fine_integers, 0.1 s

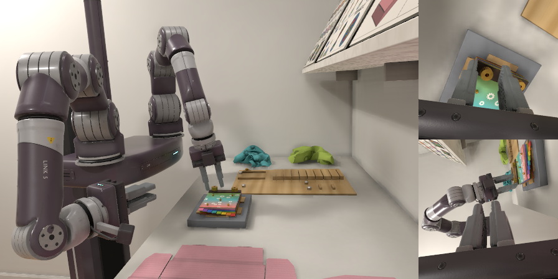R 290 -334 147, 26 97 2, 0 2 -100, 12. L 315 -13 69, 8 21 -97, 90 41 16, 32. Base. Camera 658 -898 356, -36 92 -16, 93 36 -6
29045,-33427,14721,-15444,2034,-2043,1158,31451,-1298,6909,-16392,-26001,-3458,3155,0,0,0

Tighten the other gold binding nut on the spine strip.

29019,-33427,14727,-15445,2031,-2044,1158,31347,-1333,6856,-12760,-28114,-2701,3155,-4,6,-5
